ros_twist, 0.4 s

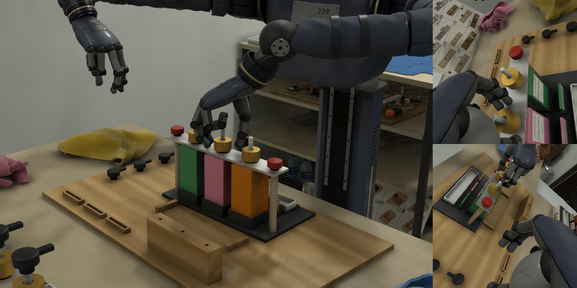R 567 -226 1028, 0 0 -100, 17 99 0, 50, tips 15 14 124, 23 79 126, 6 79 125, -10 41 66, -21 39 59. L 549 60 959, 0 0 -100, -39 92 1, 42, tips 15 -18 124, 24 -75 126, 6 -75 126, -10 -40 62, -22 -39 57. Base. Camera 1445 732 1371, -74 -57 -35, -61 79 0

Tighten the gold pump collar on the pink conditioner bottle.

right_twist: {linear: {x: 0.000, y: 0.000, z: 0.000}, angular: {x: 0.00, y: 0.00, z: 0.00}}
right_gripper: {position: 0.050}
right_thumb: {thumb_x: 0.000, thumb_y: 0.000, thumb_z: 0.000}
right_index: {index_x: 0.000, index_y: 0.000, index_z: 0.000}
right_middle: {middle_x: 0.000, middle_y: 0.000, middle_z: 0.000}
right_ring: {ring_x: 0.000, ring_y: 0.000, ring_z: 0.000}
right_little: {little_x: 0.000, little_y: 0.000, little_z: 0.000}
left_twist: {linear: {x: 0.001, y: -0.001, z: 0.000}, angular: {x: 0.01, y: 0.00, z: 1.38}}
left_gripper: {position: 0.042}
left_thumb: {thumb_x: 0.000, thumb_y: 0.000, thumb_z: 0.000}
left_index: {index_x: 0.000, index_y: 0.000, index_z: 0.000}
left_middle: {middle_x: 0.000, middle_y: 0.000, middle_z: 0.000}
left_ring: {ring_x: 0.000, ring_y: 0.001, ring_z: 0.007}
left_little: {little_x: 0.002, little_y: 0.000, little_z: 0.002}
cmd_vel: {linear: {x: 0.000, y: 0.000}, angular: {z: 0.000}}
